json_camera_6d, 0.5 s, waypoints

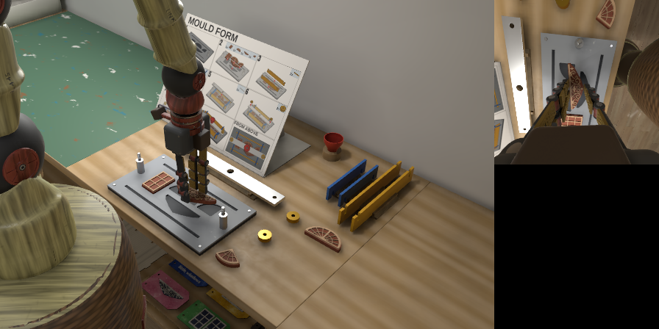R -122 53 1197, -1 80 60, -57 49 -66, 31. Base. Camera 834, 1 -80 -60
{"arm": {"position": [-0.122, 0.053, 1.197], "rotation": [0.822, 0.344, -0.454, -0.570, 0.489, -0.661], "gripper": 0.031}, "base": [0.000, 0.000, 0.000]}

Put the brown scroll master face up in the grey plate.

{"arm": {"position": [-0.155, 0.074, 1.211], "rotation": [0.737, 0.412, -0.535, -0.676, 0.434, -0.596], "gripper": 0.027}, "base": [0.000, 0.000, 0.000]}
